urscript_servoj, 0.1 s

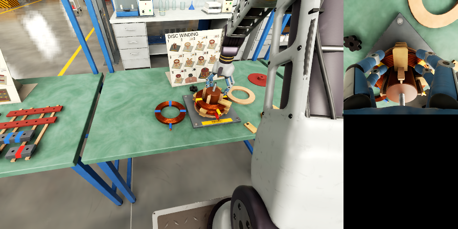R joints 16 34 96 0 49 120, 847 -161 941, 0 0 -100, -71 -70 0, 64, tips 19 -40 146, 18 39 146, -18 40 146, -18 -40 146. Torso joints 402. Base. Camera 294 176 1374, 68 -12 -72, -17 -99 0
servoj([0.2780, 0.6016, 1.6822, -0.0046, 0.8545, 2.0866])
rq_move(126)
set_thumb([0.019, -0.040, 0.146])
set_index([0.018, 0.039, 0.146])
set_middle([-0.018, 0.040, 0.146])
set_ring([-0.018, -0.040, 0.146])
set_torso([0.402])
set_base([0.000, 0.000, 0.0000])

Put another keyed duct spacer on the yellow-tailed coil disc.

servoj([0.2869, 0.5957, 1.6423, -0.0043, 0.9001, 2.0774])
set_thumb([0.019, -0.041, 0.146])
set_index([0.018, 0.041, 0.146])
set_middle([-0.018, 0.041, 0.146])
set_ring([-0.018, -0.041, 0.146])
